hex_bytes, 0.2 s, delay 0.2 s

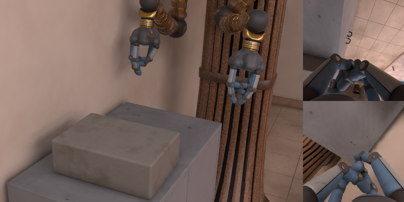R -22 533 1624, -8 98 -20, -83 4 55, 0, tips 0 35 118, 15 0 179, 0 17 180, 18 1 140. L 332 549 1390, -17 96 -21, 81 26 52, 0, tips 0 -34 120, -15 0 143, 0 -17 180, -15 0 179. Camera 722, 1 38 93, 100 -3 0

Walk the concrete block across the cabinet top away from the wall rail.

9F97C38827F38C1726FFF8008008008008008008008008008067F77F463F7C58F78B974C97BFFF8008008007F77FF7F1800800800800800800
